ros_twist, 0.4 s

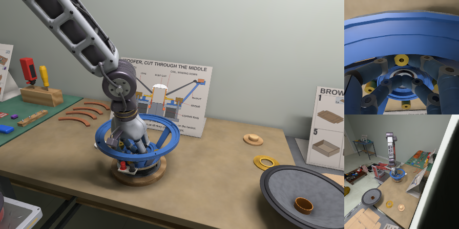R 596 -300 83, 19 -1 -98, 5 100 0, 13, tips 18 -14 146, 18 15 145, -18 4 145, -18 -5 145. Base. Camera 109 -533 488, 87 22 -45, 26 -96 5

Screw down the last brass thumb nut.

twist: {linear: {x: -0.001, y: -0.004, z: -0.002}, angular: {x: 0.00, y: 0.00, z: -0.26}}
gripper: {position: 0.000}
thumb: {thumb_x: -0.001, thumb_y: -0.059, thumb_z: 0.041}
index: {index_x: 0.000, index_y: 0.077, index_z: 0.061}
middle: {middle_x: 0.000, middle_y: 0.073, middle_z: 0.071}
ring: {ring_x: 0.000, ring_y: -0.070, ring_z: 0.069}
cmd_vel: {linear: {x: 0.000, y: 0.000}, angular: {z: 0.000}}
